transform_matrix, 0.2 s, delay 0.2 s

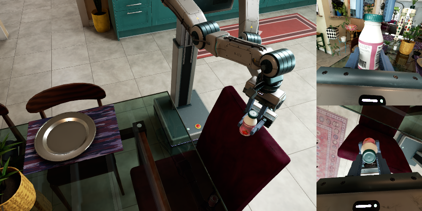R 821 -157 457, 0 0 -100, -90 -43 0, 32. L 824 -162 376, 44 -90 0, -90 -44 1, 41. Camera 1211 -626 1058, -64 20 -74, 30 95 -1
right matrix: 0.426 -0.905 0.004 0.821 -0.905 -0.426 -0.001 -0.157 0.002 -0.003 -1.000 0.457; gripper: 0.032
left matrix: 0.009 -0.897 0.441 0.824 0.003 -0.441 -0.897 -0.162 1.000 0.009 -0.001 0.376; gripper: 0.041

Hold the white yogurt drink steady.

right matrix: 0.979 -0.205 -0.004 0.820 -0.205 -0.979 0.001 -0.156 -0.004 0.000 -1.000 0.462; gripper: 0.000
left matrix: 0.000 -0.898 0.439 0.823 -0.002 -0.439 -0.898 -0.163 1.000 -0.001 -0.002 0.375; gripper: 0.037
